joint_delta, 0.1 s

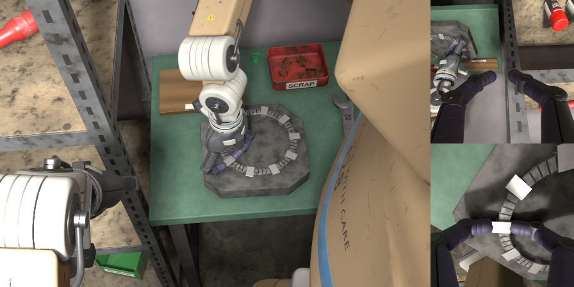R joints 87 33 -116 118 -66 -16 -59, 289 -242 37, -1 -1 -100, -62 -79 1, 18, tips 0 -18 130, 0 16 130. L joints 98 13 -80 93 -68 4 8, 420 -32 290, 15 -54 -83, 97 26 0, 14, tips 0 15 146, 0 -15 147. Torso joints 593. Base. Camera 168 264 896, 15 -53 -83, -98 -19 -6

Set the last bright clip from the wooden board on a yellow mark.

R499500500494502501495485t500503498i500494498 L500500500500500500500501t500500500i500500500 B500500500
